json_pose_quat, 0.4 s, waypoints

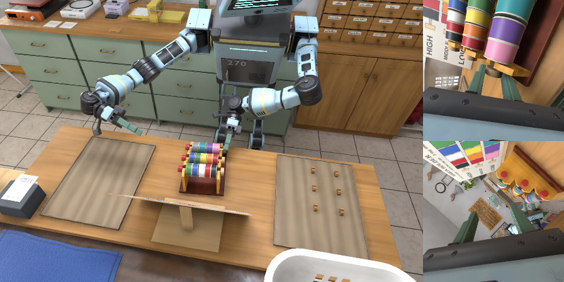R 676 -375 228, 28 92 -29, -57 -9 -82, 62. L 566 -45 61, 88 -12 -46, -47 -8 -88, 30. Base. Camera 1359 23 955, -68 -11 -73, -16 99 0
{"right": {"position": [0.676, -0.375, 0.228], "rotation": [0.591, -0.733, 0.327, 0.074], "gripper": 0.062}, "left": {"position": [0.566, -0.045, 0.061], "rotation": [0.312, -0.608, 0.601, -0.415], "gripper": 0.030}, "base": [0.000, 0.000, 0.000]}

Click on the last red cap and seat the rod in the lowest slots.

{"left": {"position": [0.566, -0.045, 0.051], "rotation": [0.311, -0.607, 0.600, -0.417], "gripper": 0.021}}
